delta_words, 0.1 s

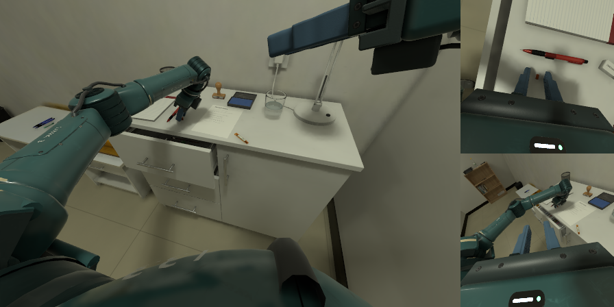R 64 43 220, -72 38 58, 65 12 75, 27. L -197 361 591, -47 87 15, 27 -2 96, 28. Camera 601, 0 70 72, 100 0 0

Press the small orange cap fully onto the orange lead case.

R right 0 tipaway 0 L down 2
